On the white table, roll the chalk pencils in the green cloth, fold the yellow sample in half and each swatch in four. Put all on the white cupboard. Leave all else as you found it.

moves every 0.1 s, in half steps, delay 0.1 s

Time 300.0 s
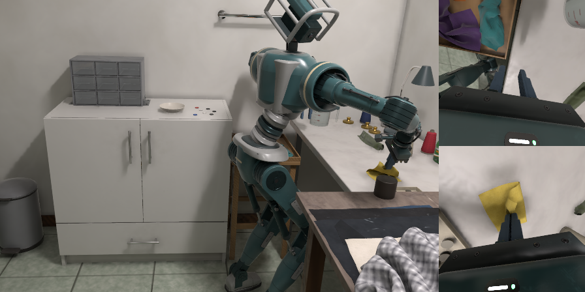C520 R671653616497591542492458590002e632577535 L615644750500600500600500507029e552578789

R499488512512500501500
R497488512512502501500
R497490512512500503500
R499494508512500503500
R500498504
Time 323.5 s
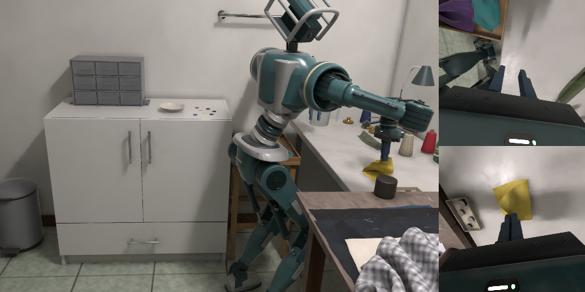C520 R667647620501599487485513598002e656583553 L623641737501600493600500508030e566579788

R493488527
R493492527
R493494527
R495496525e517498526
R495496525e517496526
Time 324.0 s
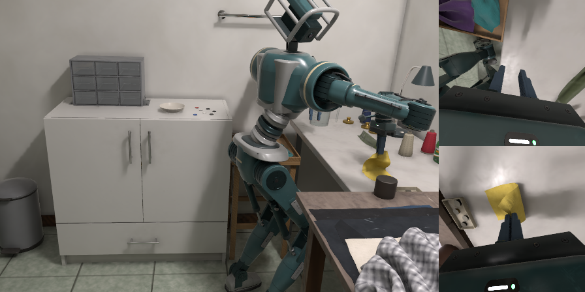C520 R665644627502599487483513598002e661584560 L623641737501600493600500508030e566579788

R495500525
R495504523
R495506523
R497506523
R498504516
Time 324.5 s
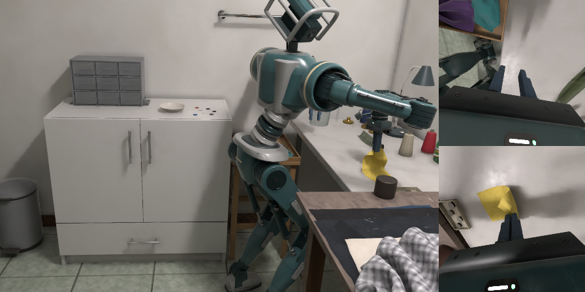C520 R664644634502599487483513598002e665585567 L623641737501600493600500508030e566579788

R497504510
hold
hold
hold
R498502498502496502500
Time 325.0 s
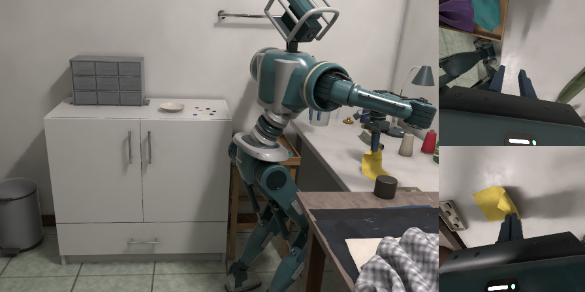C520 R663645637502599487483513598002e666586569 L623641737501600493600500508030e566579788

R495502495506492501500
R492504487508492501500
R492506483510492503500
R494508481510494503500
R495508478510494501500
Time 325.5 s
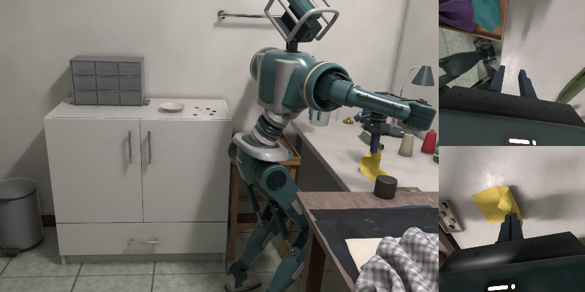C520 R662646634501600494476506597002e663586564 L623641737501600493600500508030e566579788

R499510478510496501500
R503512477510498501500
R507512475512500501500
R507514473512500501500
R505514475512500501500
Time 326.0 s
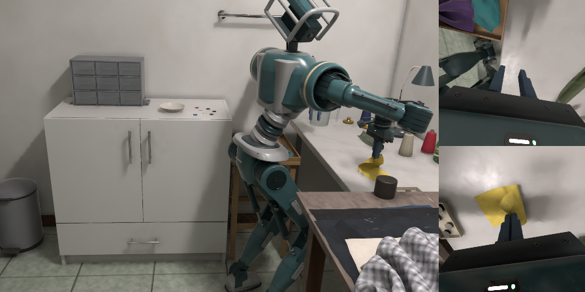C520 R662649627500600504474496597002e655584552 L623641737501600493600500508030e566579788

R505514477512500501500
R506516479510500501500
R506518481510500501500
R506520481510500501500
R504522481508500501500
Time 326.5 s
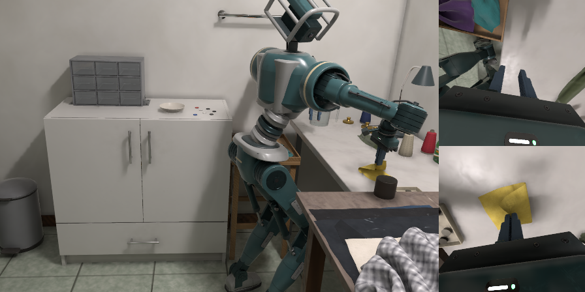C520 R664653621500599515474486595002e645582544 L623641737501600493600500508030e566579788

R502520486508500501500
R503516490510500501500
R503512492510500501500
R503508494508500501500
R502504498
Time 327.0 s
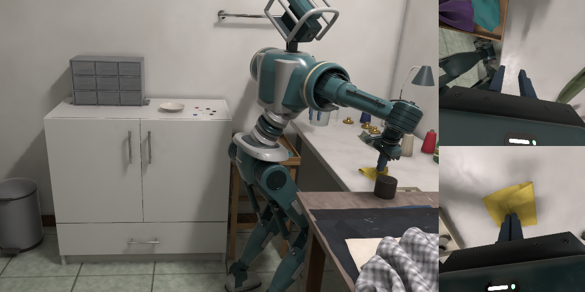C520 R664658618499597523474477594002e640581539 L623641737501600493600500508030e566579788

hold
hold
hold
R500502496506500501500
R501502492512500501500
R505504487514500500500
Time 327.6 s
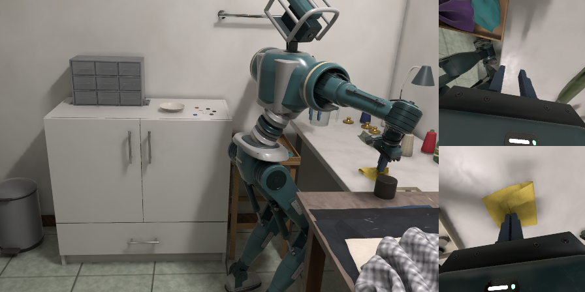C520 R665658618498597526474475593002e638580538 L623641737501600493600500508030e566579788

R504504485514500500500
R505504487512500501500
R503504490510500501500
R503506492510500501500
R503504492510500501500
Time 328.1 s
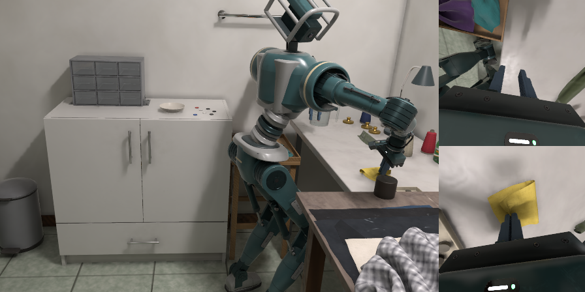C520 R665659614498593537474464590002e632577535 L623641737501600493600500508030e566579788

R501502494508500501500
R502502498508500501500
hold
hold
hold
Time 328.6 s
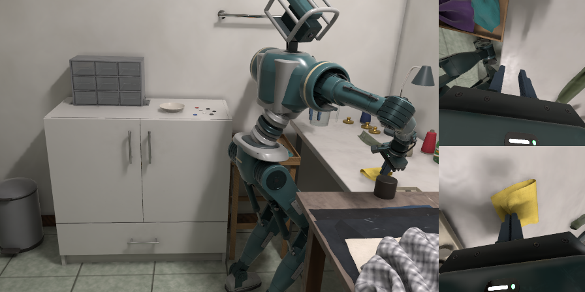C520 R666660613497590544474457587002e630576534 L623641737501600493600500508030e566579788

R500504498500500500512
R500506496500500500513
R501502492498500500500
R504496485496500500500
R506492481496500500500
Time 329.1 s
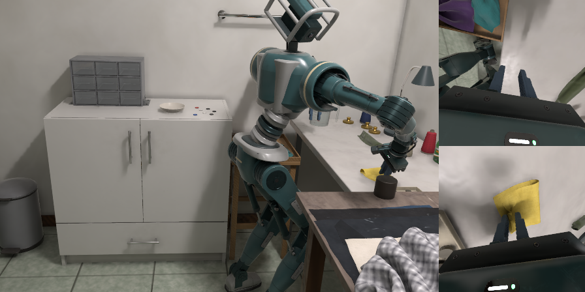C520 R666661612497590543475458587015e630576534 L623641737501600493600500508030e566579788

R506490483496500498500
R503484492492500499500
R502478498486500500500
R500474500484500498500
R500470502484500498500
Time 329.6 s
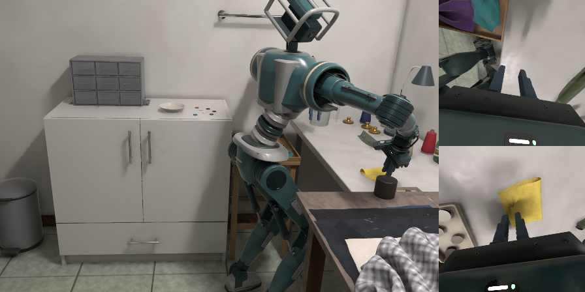C520 R667656609498594535474466590015e629575533 L623641737501600493600500508030e566579788

R497470504486500500500
R499472506486502500500
R497478510488514501500
R498482514490526503500
R494482519490530503500
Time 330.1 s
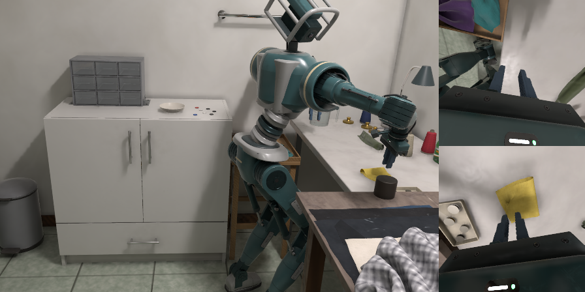C520 R667649611500597523481477596015e631575535 L623641737501600493600500508030e566579788

R493482523490532503503
R491484529490532503500
R490486533492532503500
R490486535492532503500
R486486536490532503500
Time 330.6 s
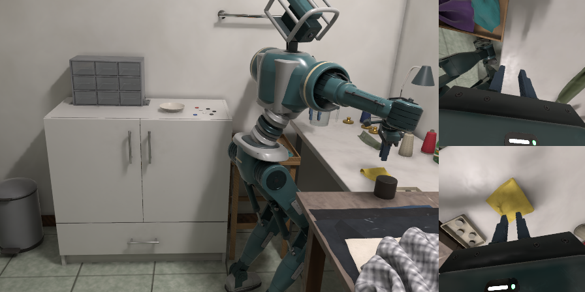C520 R664645618502599514511486598018e639579539 L623641737501600493600500508030e566579788

R486488538490532503500e551512540
R487488540492532503500
R485490542493532505500
R485492542491532505503
R487492540490532503500
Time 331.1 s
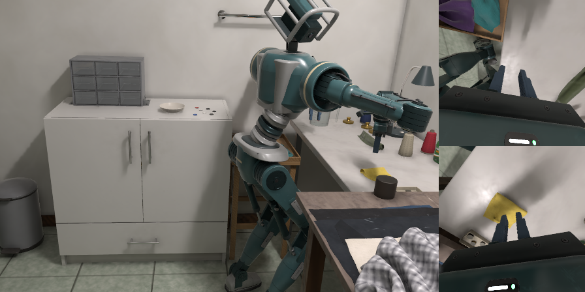C520 R661641629502600505541495591020e653583550 L623641737501600493600500508030e566580788

R486492538492532503500
R487494540496530502500
R487496544498530500500
R485496546500530500500
R484494550500530500500
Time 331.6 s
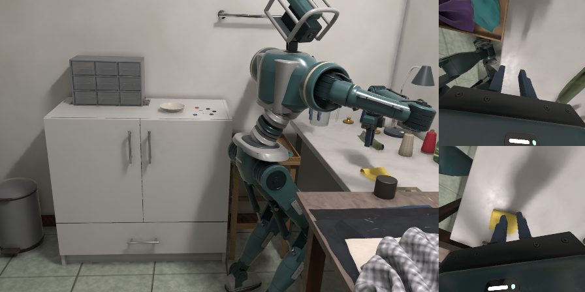C520 R657640641501600500566500575021e664587565 L623641737501600493600500508030e566580788

R482494552500532500500
R482496554500532500500
R482498552500530500500e521504562
R482496552502530500500
R484496548502530500500
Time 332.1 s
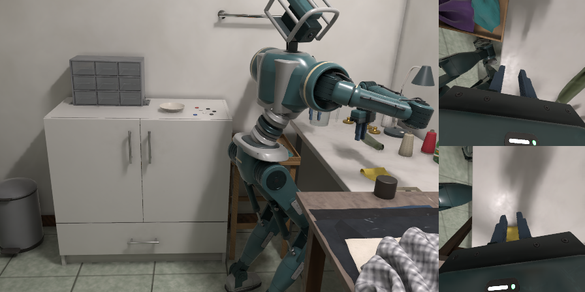C520 R652639655501600499585500553021e671589582 L623641737501600493600500508030e566579788

R487498544500530500500
R488498538500530500500
R490498531500530500500
R493498523500530500500
R496498515502528500500
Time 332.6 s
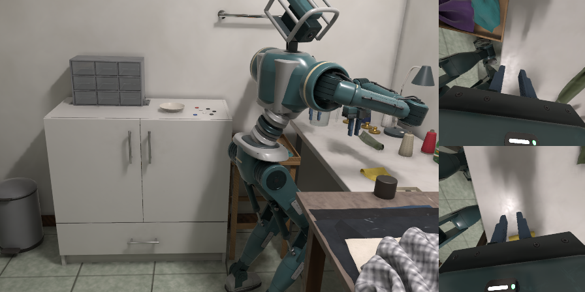C520 R649638666500600499596500527021e674591595 L623641737501600493600500508030e566579788

R499500506502518500500
hold
hold
L491504509502496500500
L480510518504490502497
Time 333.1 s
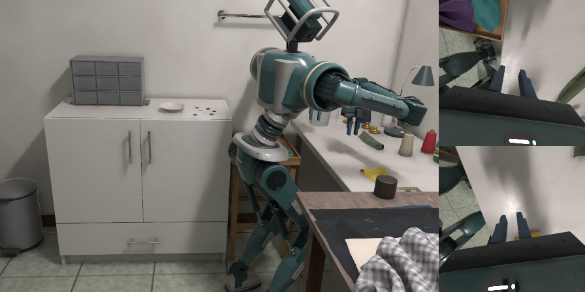C520 R649638667501600500599499516021e674592597 L623641737501600494600500508030e566579788

L465516530504488502500
L455520544504490502500
L444524551504490500500
L438528554504488500497
L437530550504488502500
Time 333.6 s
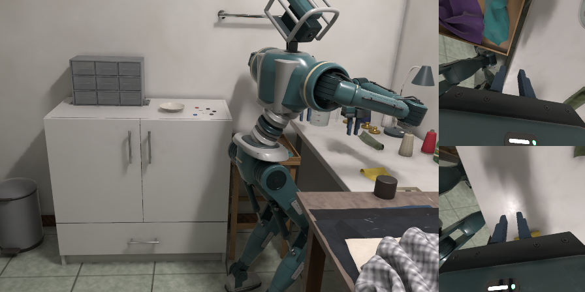C520 R649638667501600500599500516021e674592597 L611647748501600497598500518024e552579789

L441530545504488502500
L440532541504488502500
L438536538502486500500
L436540536500484500500
L434542534500484500500
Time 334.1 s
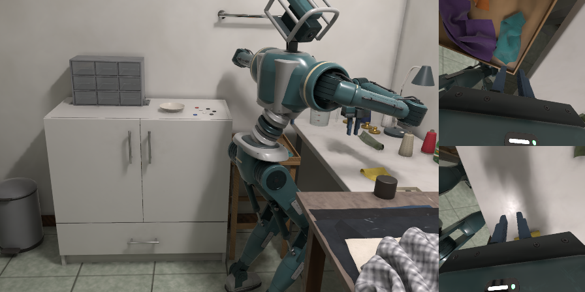C520 R649638667500600500599500516021e674592597 L594656759500600500595500531024e531575785

L435540532500484500500e447486476
L443536527500484500497
L458528521500484500500
L471520513500486502500
L485510506500490502500
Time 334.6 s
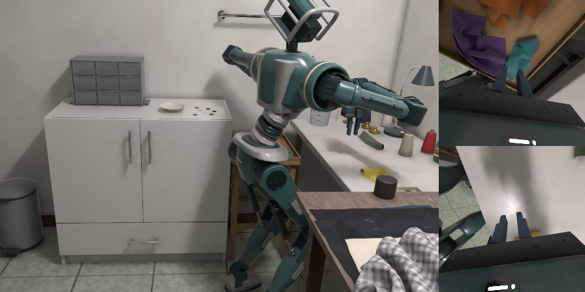C520 R649638667501600500599499516021e674592597 L580666767500600500589500545021e518571779

hold
hold
hold
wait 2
L494510503500496500500
L489524505500490500500
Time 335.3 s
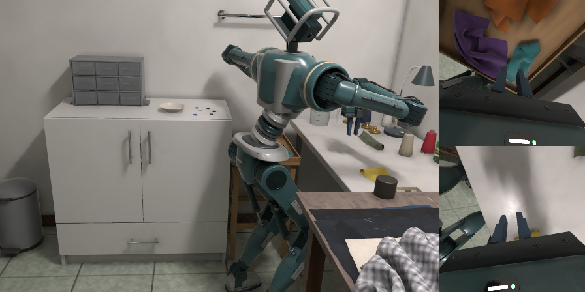C520 R649638667501600500599499516021e674592597 L578667767500600500588500548021e517571778

L479542509500488500500
L471554510500488500500
L469556510500488500500
L471554510500490500500
L477544509500490500500
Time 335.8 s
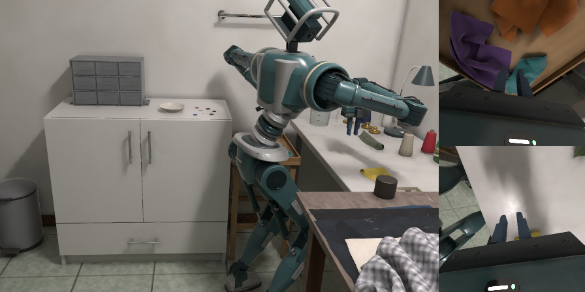C520 R649638667501600500599499516021e674592597 L572680770500600500582500557021e520572780

L483530506500490500500
L492514503
L498504500500498500500
hold
hold
L498508498
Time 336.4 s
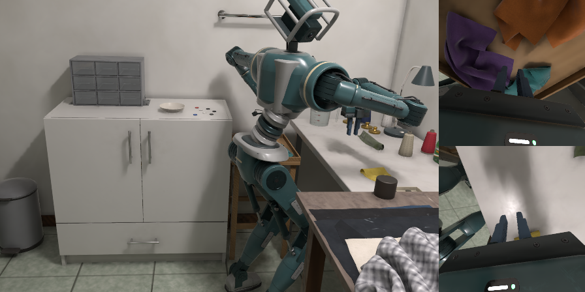C520 R649638667501600500599499516021e674592597 L569685771500600500579500562021e522573781

L498520496500498500500
L498532496
L500538496
L500538496500498500500
L500534496
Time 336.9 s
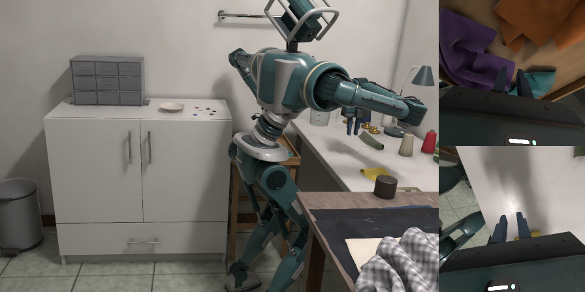C520 R649638667501600500599499516021e674592597 L568692770500600500578500562021e527576783

L500526496
L498520498
L500516500
L500514500
L500510500
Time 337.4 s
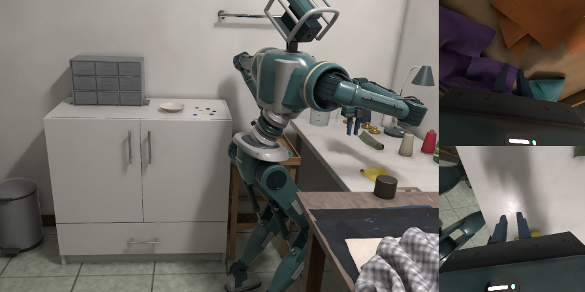C520 R649638667501600500599499516021e674592597 L568699770500600500578500563021e533580785

L500512500
hold
hold
L500512500500500500495
hold
hold
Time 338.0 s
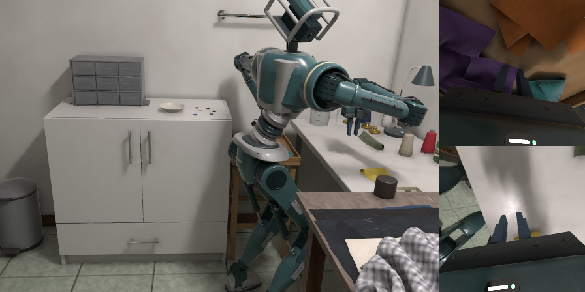C520 R649638667501600500599499516021e674592597 L568699769500600501578500563017e533580785

hold
L500512502498500498493
hold
L498512502500500500496
hold
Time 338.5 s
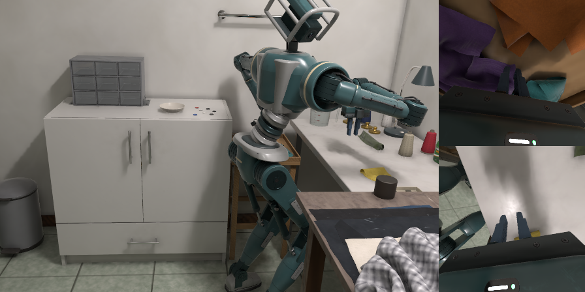C520 R649638667501600500599499516021e674592597 L568699769500600500578500563007e533580785

L500512502500500500497
hold
hold
hold
L498512502500500500497
hold
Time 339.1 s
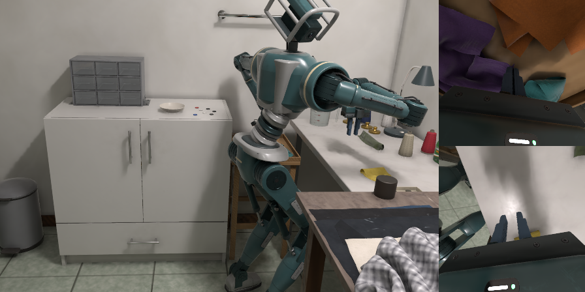C520 R649638667501600500599499516021e674592597 L569699769500600500577500563001e533580785

hold
L498506500
L500496502
L500482502
L502466500
L502456500
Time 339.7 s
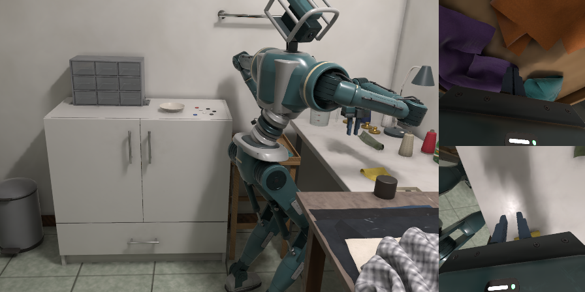C520 R649638667501600500599499516021e674592597 L568696770500600500577500563001e531579785

L504452502
L506450499500502500500
L510446499500506498500
L516440500500506500500
L520434500500506500500
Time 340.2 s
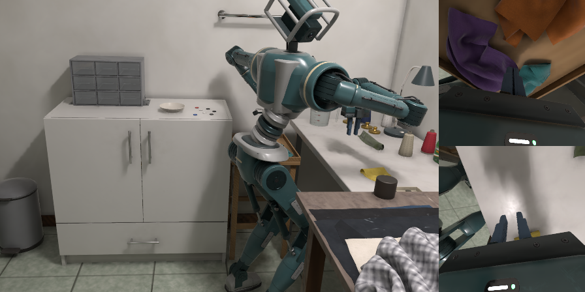C520 R649638667501600500599499516021e674592597 L570682769500600500579500561001e522572781

L524428499500506500500
L526426499500506500500
L528430499500506500500
L530432498500506500500e485498490
L532436498500506500500e493506495
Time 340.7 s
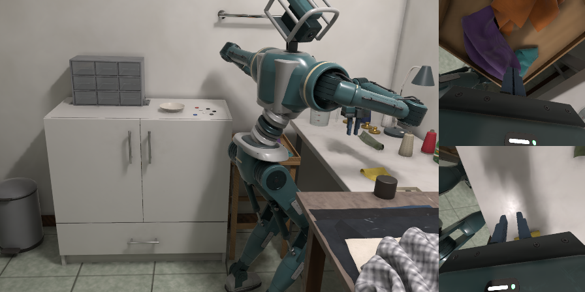C520 R649638667501600500599499516021e674592597 L577662769500600500582500557001e515567777

L536438498500508500500e502506502
L540440495500510500500e513508509
L543444491500508500500e520514514
L549444490500508500500
L551444490500510500500
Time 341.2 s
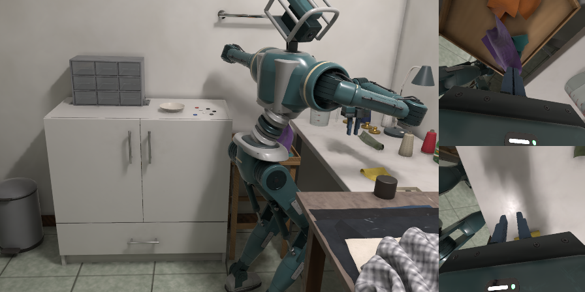C520 R649638667501600500599499516021e674592597 L588645767500600500586500550001e516569777

L551444488500510500500
L551444486500508500500
L551444486500508500500
L550442484500510500500
L550440482500510500500
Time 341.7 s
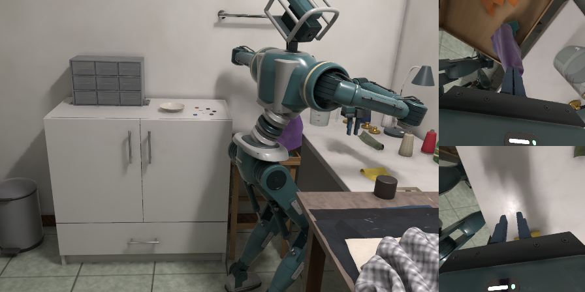C520 R649638667501600500599499516021e674592597 L602629763500600500591500542001e528573784

L550438478500508500500
L549436474500508500500
L551434470500510500500
L551434468500510500500
L550436466500508500500
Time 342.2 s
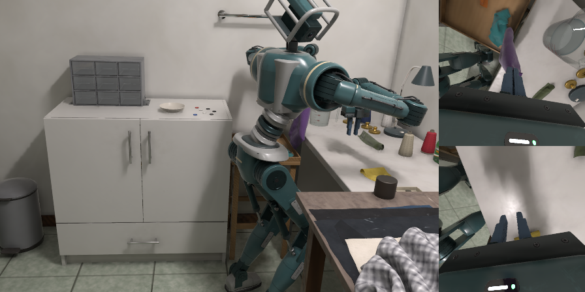C520 R649638667501600500599499516021e674592597 L615611756500600500594500534001e548574789

L548440464500508500500e580478498
L548444462500510500500
L546452462500510500500
L544460463500510500500e561464487
L544466461500508500500e550450484
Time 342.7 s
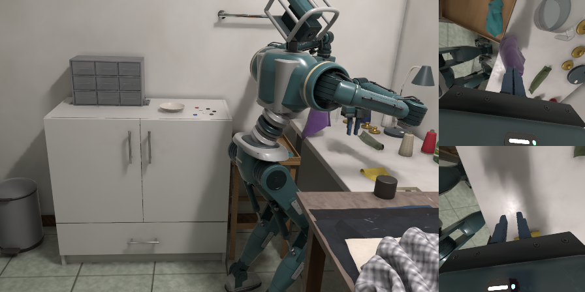C520 R649638667501600500599499516021e674592597 L628596746500600500597500526001e571568788

L543470459500508500500e546446480
L545476454500510500500e550452476
L547478452500510498500e555468473
L544478450500508498500e553472472
L540480451498508500500e545462469
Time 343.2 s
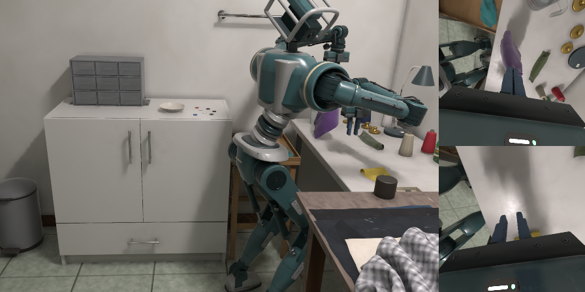C520 R649638667501600500599499516021e674592597 L641588734500600501598500517001e585556781

L537482457500510500500e539466469
L532486464500510500500
L521492473500508500500
L514494484500508498500
L507496491500506498500
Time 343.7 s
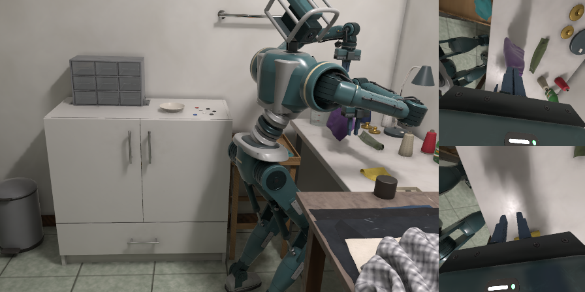C520 R649638667501600500599499516021e674592597 L649584724500600501600500509001e596549774

hold
hold
hold
hold
hold
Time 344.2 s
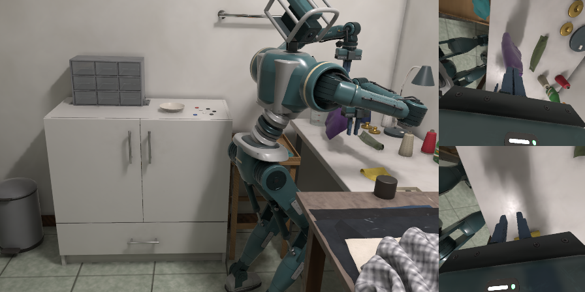C520 R649638667501600500599499516021e674592597 L649584723500600500600500507001e597549773

hold
hold
hold
hold
hold
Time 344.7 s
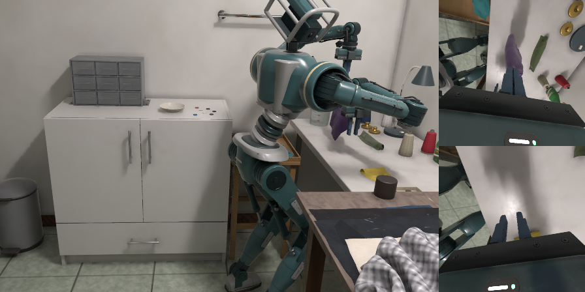C520 R649638667501600500599499516021e674592597 L649584723500600500600500507001e597549773

hold
hold
hold
hold
hold
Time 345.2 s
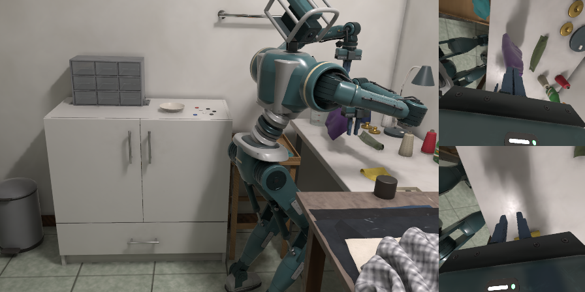C520 R649638667501600500599499516021e674592597 L649584723500600500600500508001e597549773

hold
hold
hold
hold
hold
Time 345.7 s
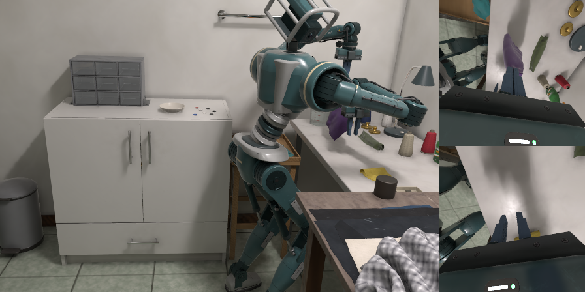C520 R649638667501600500599499516021e674592597 L649584723500600500600500508001e597549773

hold
hold
hold
hold
hold
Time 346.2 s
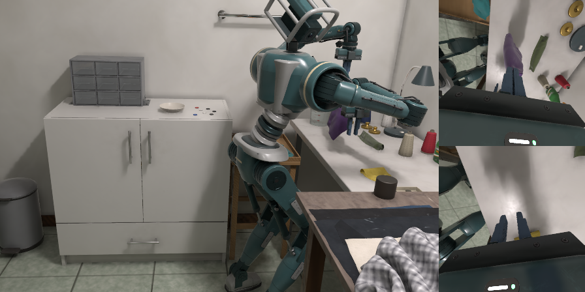C520 R649638667501600500599499516021e674592597 L649584723500600500600500508001e597549773

hold
hold
hold
hold
hold
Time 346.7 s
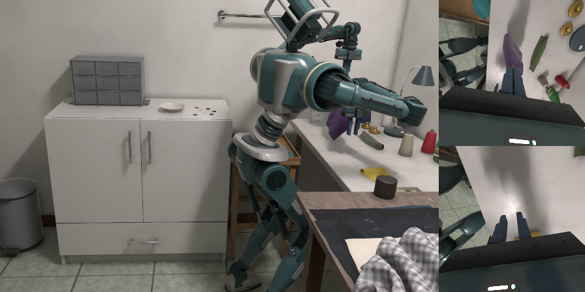C520 R649638667501600500599499516021e674592597 L649584723500600500600500508001e597549773

hold
R502500496 L502500500500516500500
R503500490 L503500496500530500500
R506500483 L507500491500534500500
R510500479 L511498489500534500500
R513500472 L514496484500534500500e512486486
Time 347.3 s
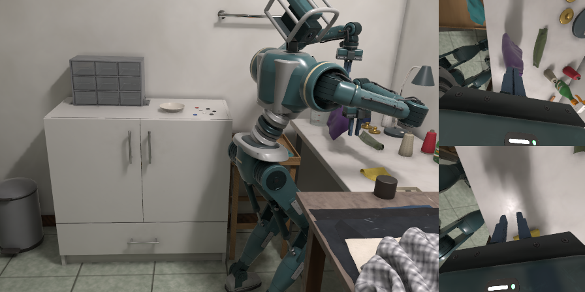C520 R650638664501600500599499516021e673592595 L651584722500600500599500487001e599550772

R512500468 L518496482500534500500e512478482
R512500468 L519496478500534500500e516484480
R513500470 L521498477500534500500
R513500472 L523496475500534500500
R511500475 L523496473500534500500
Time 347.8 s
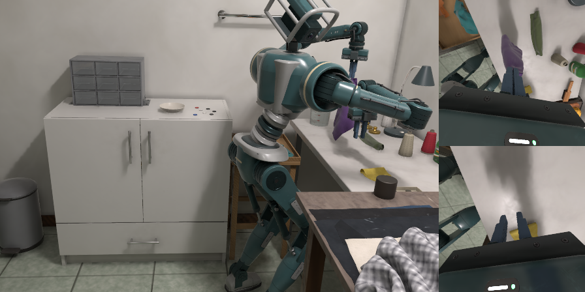C520 R653638656501600500599499516021e672591585 L656583716500600500590500455001e603547767

R508500481 L525496473500534500500
R505500489 L525496473500534498500
R503500496 L525496475500534498500
L525496475500534500500e519486472
L523496473500534500500e515476470
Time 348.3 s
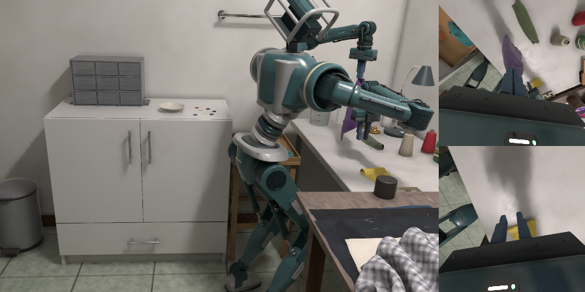C520 R655638652501600500599499516021e670590580 L663582709500600500570500429001e611547760

L521494475500534500500e515486474
L520496480500534500500e517498476
L518498482500534498500
L516498482500534498500
L512496486500534500500
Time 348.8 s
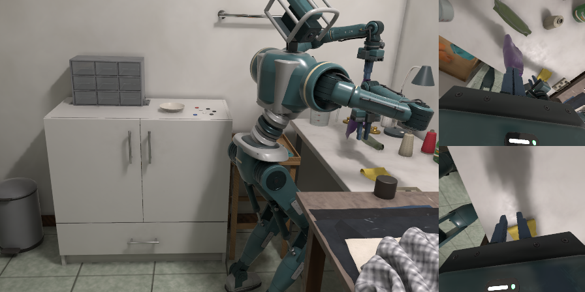C520 R655638652501600500599499516021e670590580 L668581703500600500544500410001e615544753

L509498491500534500500
L505500495500532500500
L502500498500520500500
hold
hold
